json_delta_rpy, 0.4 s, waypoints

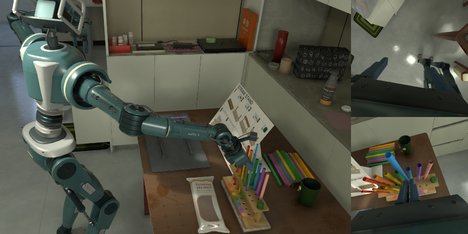R 401 -764 983, 56 -33 -76, -50 -87 1, 5. L 353 441 1096, 0 0 -100, 0 -100 0, 110. Base. Camera -463 -1267 1766, 58 63 -52, 75 -66 4

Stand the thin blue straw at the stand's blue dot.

{"right": {"position": {"x": -1.1, "y": 1.3, "z": -49.9}, "rotation": {"roll": 0.1, "pitch": -0.5, "yaw": 0.0}, "grip": 0.00}, "base": {"forward": 0.0, "left": -0.1, "turn_left": 0.0}}
